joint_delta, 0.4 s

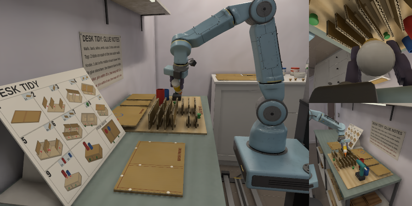R joints 11 6 19 113 -45 75 -71, 449 -25 1011, 3 -33 -94, 93 -34 15, 37. Torso joints 404. Base. Camera 381 976 1205, 18 -95 -26, -98 -18 -3

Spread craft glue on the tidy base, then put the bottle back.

R540499444579362437476496 B500500500
